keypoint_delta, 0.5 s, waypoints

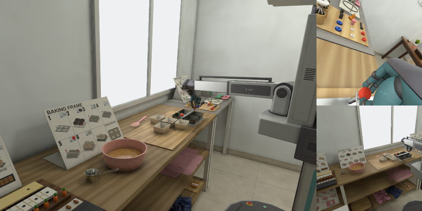R 341 475 1849, -1 100 0, 88 1 47, 16, tips 15 30 122, 24 62 123, 5 61 123, -8 28 65, -16 30 57. Base. Camera 570, 1 25 97, 100 -4 0

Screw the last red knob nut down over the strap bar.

R498500500512501513491500484t502518494i498489497m500491496r500500499l500500501 B500500500
